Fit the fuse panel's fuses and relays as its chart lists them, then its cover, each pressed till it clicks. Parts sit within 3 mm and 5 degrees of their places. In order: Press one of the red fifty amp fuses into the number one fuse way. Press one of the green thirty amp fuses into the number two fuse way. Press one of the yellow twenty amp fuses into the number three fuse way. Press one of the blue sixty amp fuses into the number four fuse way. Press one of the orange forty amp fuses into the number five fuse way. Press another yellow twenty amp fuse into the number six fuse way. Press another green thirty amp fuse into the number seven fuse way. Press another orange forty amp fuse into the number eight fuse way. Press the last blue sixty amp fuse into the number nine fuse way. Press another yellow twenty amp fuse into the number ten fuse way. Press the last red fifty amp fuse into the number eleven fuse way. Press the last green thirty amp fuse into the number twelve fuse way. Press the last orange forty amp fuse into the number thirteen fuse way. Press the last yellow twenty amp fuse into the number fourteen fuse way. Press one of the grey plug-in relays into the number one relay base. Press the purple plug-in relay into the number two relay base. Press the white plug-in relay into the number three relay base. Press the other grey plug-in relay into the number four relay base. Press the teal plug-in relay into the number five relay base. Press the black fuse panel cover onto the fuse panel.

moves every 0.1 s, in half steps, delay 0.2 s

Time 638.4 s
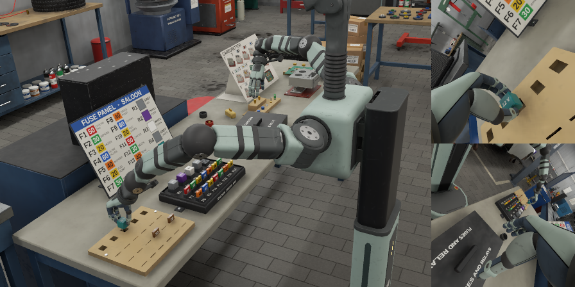C527 R537683736500600500461500408081t513490603i518589604m503590605r489590602e586627699 L411721562500600500587500451024t513482604i520445606m505444605r492466555e484633520

L548456569i498514496r500500498
L557480587r500500498
L559492591r500500498
L561498591
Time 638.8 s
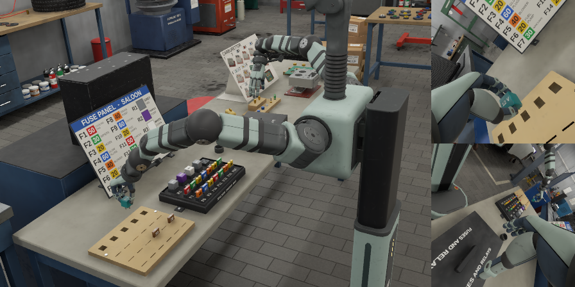C527 R537683736500600500460500408081t513490603i518589604m503590605r489590602e586627699 L417706571500600500587500451022t513480604i520445606m505445605r492466552e488623520

L561498589t503476492r500500498e495490552
L563498590
L561498591
L561498591r500499499
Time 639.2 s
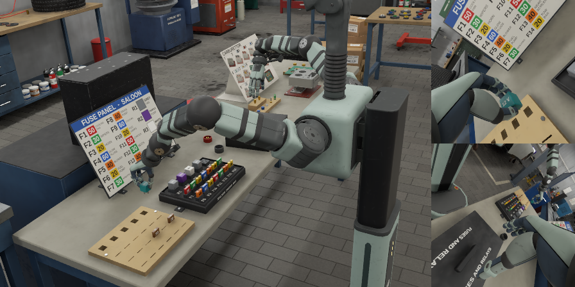C527 R537683736500600500461500408081t513490603i518589604m503590605r489590602e586627699 L430705591500600500587500451022t512481605i521446606m505445605r492466550e487619531

L561498591502500500500
L561498589
L561498589
L561498589500500502500i497513495r500499499
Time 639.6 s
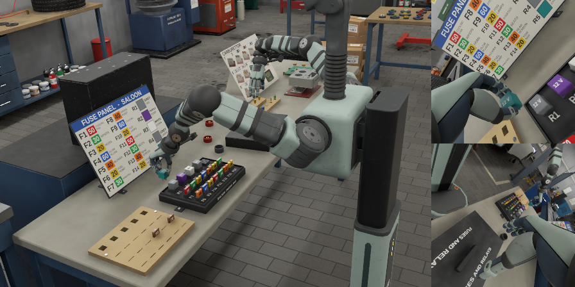C527 R537683736500600500461500408081t513490603i518589604m503590605r489590602e586627699 L443705611500600500587500451022t512480604i521446606m505445605r492466548e488616546

L561496589e521510585
L561496589
L559498589
L559498589
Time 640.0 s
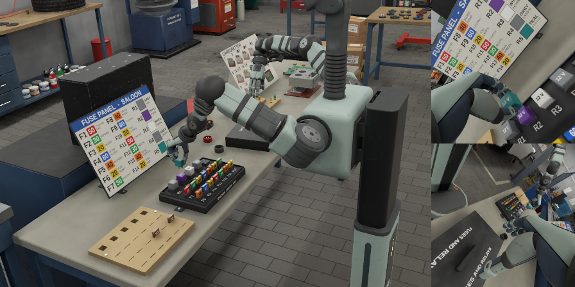C527 R537683736500600500461500408081t513490603i518589604m503590605r489590602e586627699 L456705631499600500587501451022t513480604i520446606m505445605r492465547e493616564

L559502587
L555516575
L544532560
L524544535
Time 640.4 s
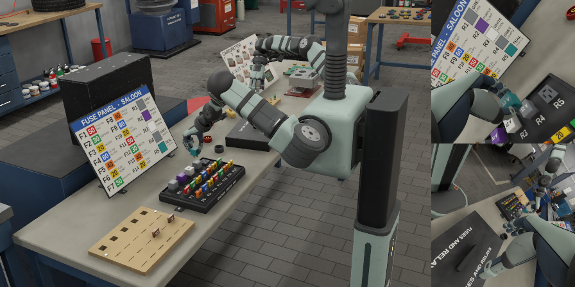C527 R537683736500600500461500408081t513490603i518589604m503590605r489590602e586627699 L469705651499600500587501451022t513480604i520445606m504445605r492464547e501619582

L507546510
L500530496
hold
hold
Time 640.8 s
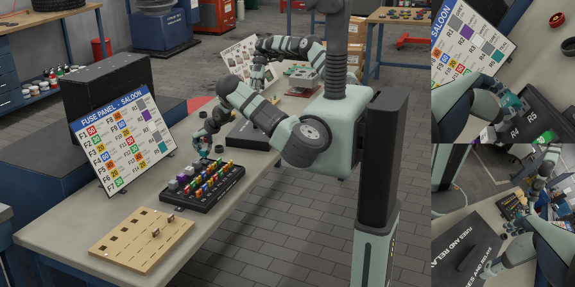C527 R537683736500600500460500408081t513490603i518589604m503590605r489590602e586627699 L475714660499600500587501451022t513480604i520445606m504445605r492464547e505627591

hold
hold
hold
hold
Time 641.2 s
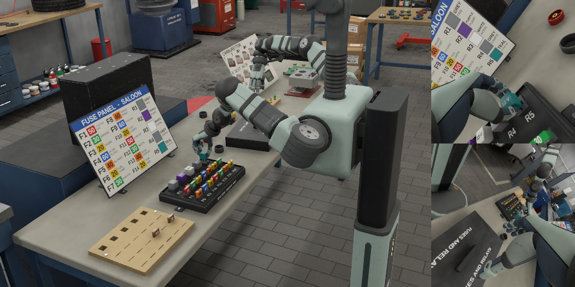C527 R537683736500600500461500408081t513490603i518589604m503590605r489590602e586627699 L475715660499600500587501451022t513480604i520445606m504445605r492464547e505627592

L500498496
L500498496
L500498496
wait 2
L502500498500498502500
L502502498498498504500
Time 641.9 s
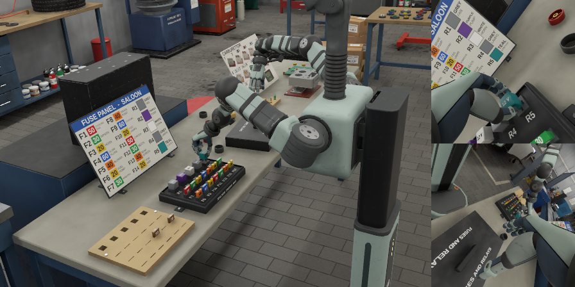C527 R537683736500600500461500408081t513490603i518589604m503590605r489590602e586627699 L475715660499600500587501451022t513480604i520445606m504445605r492464547e505627591

L502506498
L502508498
L502510498
L502512496
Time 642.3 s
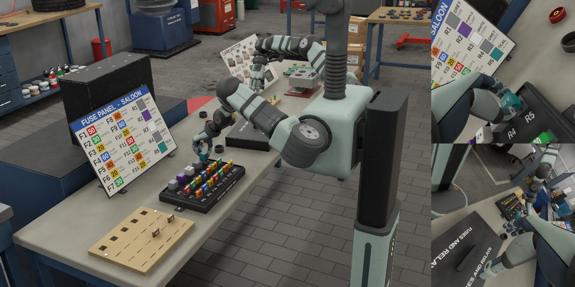C527 R537683736500600500461500408081t513490603i518589604m503590605r489590602e586627699 L475716660497600499588502452022t513480604i520445606m504445605r492464547e506628593

hold
hold
L500506498
hold
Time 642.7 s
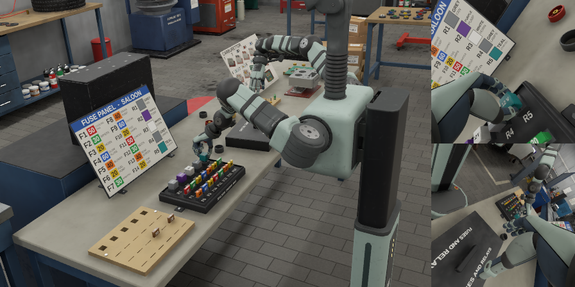C527 R537683736500600500460500408081t513490603i518589604m503590605r489590602e586627699 L475717660497600500588503452022t513480604i520446606m504445605r492464547e506629593

L500508496t503471489i498516494m500513494
L500516496t506456475i497524489m500521488
L502526494t509449464i496530484m499526484
L502532494t509449463i496530484
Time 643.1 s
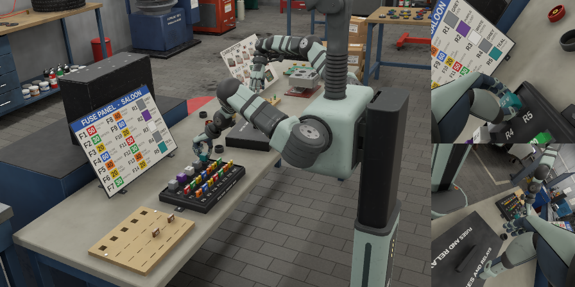C527 R537683736500600500461500408081t513490603i518589604m503590605r489590602e586627699 L475718660497600500588503452022t513480604i520446605m505445605r492464547e506629593

L500536492t509449463i497532483m501527484r500499500
L500536494m499527484
hold
hold
